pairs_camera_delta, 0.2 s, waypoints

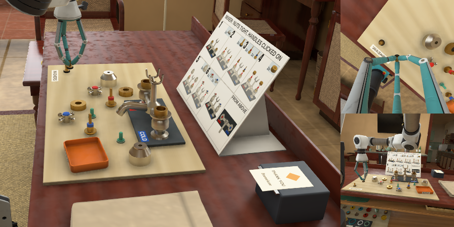R -330 -172 1503, -5 89 45, 48 42 -77, 6, tips 0 -10 199, 7 4 199, -9 5 199. Base. Camera 626, 6 -89 -45

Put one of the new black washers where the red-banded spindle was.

position x=+44 y=-2 z=-36 rotation rx=+0.0 ry=-0.1 rz=+0.1 grip=-6 thumb thumb_x=+0 thumb_y=+5 thumb_z=-1 index index_x=-7 index_y=-4 index_z=-2 middle middle_x=+7 middle_y=-4 middle_z=-2 | base forward=+0 left=+0 turn_left=+0.0
